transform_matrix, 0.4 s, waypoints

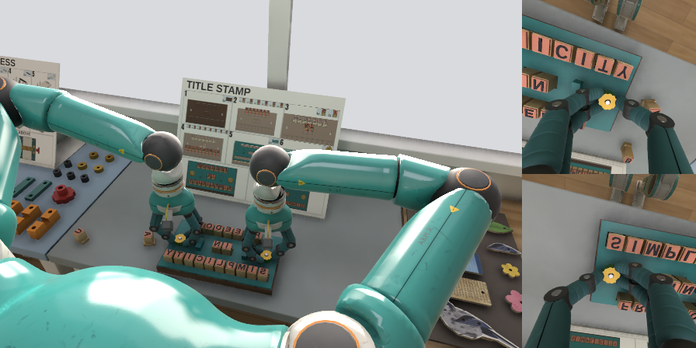R 395 -97 848, 0 -1 -100, -25 97 -1, 14, tips 0 -15 144, 12 15 146, -12 16 146. L 389 104 846, 1 1 -100, -28 96 0, 15, tips 0 17 145, 12 -15 146, -12 -15 146. Base. Camera -77 -196 1451, 76 19 -63, 25 -97 1
right matrix: -0.968 -0.252 0.001 0.395 -0.252 0.968 -0.005 -0.097 0.001 -0.005 -1.000 0.848; gripper: 0.014; thumb: 0.000 -0.015 0.144; index: 0.012 0.015 0.146; middle: -0.012 0.016 0.146
left matrix: -0.960 -0.280 0.009 0.389 -0.280 0.960 0.006 0.104 -0.011 0.003 -1.000 0.846; gripper: 0.015; thumb: 0.000 0.017 0.145; index: 0.012 -0.015 0.146; middle: -0.012 -0.015 0.146
base: 0.000 0.000 0.000

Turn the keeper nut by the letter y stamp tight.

right matrix: -0.943 -0.332 0.000 0.395 -0.332 0.943 -0.006 -0.097 0.002 -0.006 -1.000 0.853; gripper: 0.018; thumb: 0.000 -0.018 0.145; index: 0.012 0.018 0.146; middle: -0.012 0.019 0.146
left matrix: -0.934 -0.357 0.001 0.388 -0.357 0.934 0.002 0.103 -0.002 0.001 -1.000 0.851; gripper: 0.018; thumb: 0.000 0.019 0.145; index: 0.012 -0.018 0.146; middle: -0.012 -0.017 0.146
